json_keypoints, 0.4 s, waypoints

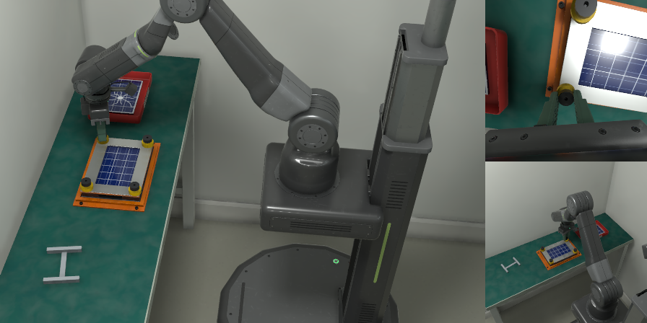R 611 -102 56, 0 0 -100, -27 96 0, 23. Base. Camera 167 1401 1376, 3 -74 -68, -100 -8 4
{"arm": {"points": [610.0, -101.7, 176.3, 616.3, -122.6, 56.4, 604.8, -80.8, 56.3]}, "base": [0.0, 0.0, 0.000]}

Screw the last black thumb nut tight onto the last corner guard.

{"arm": {"points": [609.9, -101.7, 176.6, 612.0, -111.6, 56.6, 608.6, -91.7, 56.6]}}
